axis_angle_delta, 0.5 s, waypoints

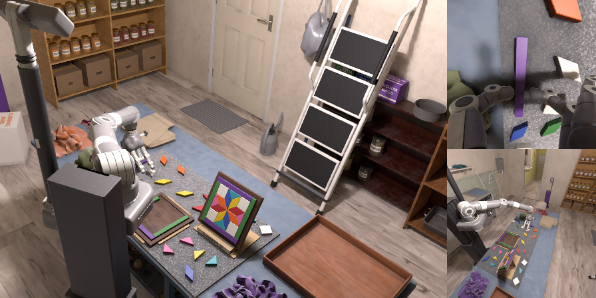R 701 320 48, -3 -6 -100, -43 -90 7, 26, tips 0 -26 158, 30 122 159, 0 23 160, -30 125 157. Base. Camera -903 -674 1435, 79 25 -57, 34 -94 6

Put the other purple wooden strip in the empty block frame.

position: -0.1 0.1 -2.1; rotation: 0.82 -0.57 0.07 0.5; gripper: 2.6; thumb: 0.0 0.0 0.0; index: 0.0 0.3 -0.3; middle: 0.0 0.0 0.0; ring: 0.0 0.0 0.1
base: 0.0 0.0 0.0
